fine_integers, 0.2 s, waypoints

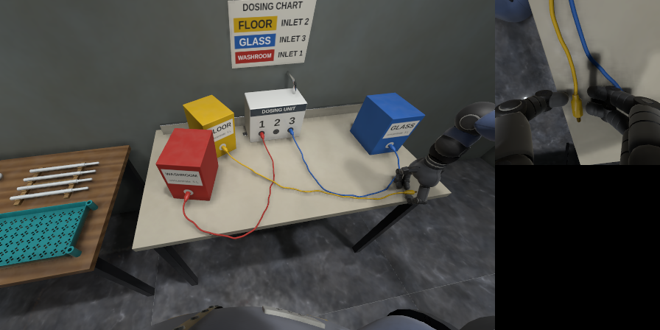R 588 -642 3, -1 -3 -100, 100 -9 -1, 28, tips 0 -26 159, 15 24 160, -15 24 160. Base. Head 0 48. Camera 133 -8 686, 66 1 -75, 1 -100 -1
58829,-64215,322,23034,21150,-371,2785,0,-2595,15870,1517,2441,16009,-1517,2438,15984,0,0,0,73,8408

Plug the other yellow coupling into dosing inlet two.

58926,-64807,235,23039,21161,-353,2802,0,-2612,15876,1517,2419,15985,-1517,2470,15998,0,-11,3,76,8393
